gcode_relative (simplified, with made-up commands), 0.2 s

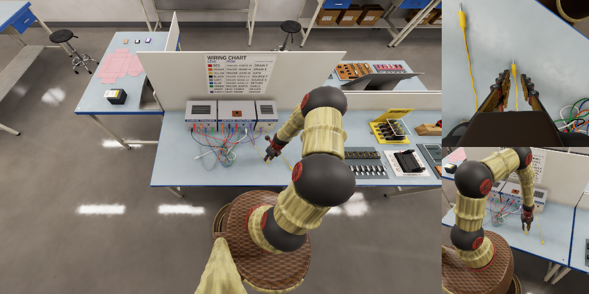R 464 -141 62, 0 0 -100, -52 86 0, 26. Base. Head 0 63. Camera 40 190 1086, 45 0 -89, 0 -100 0

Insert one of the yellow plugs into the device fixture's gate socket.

G91 G1 X0.8 Y-0.2 Z-26.6 A0.1 B-0.3 C2.6 S20.9
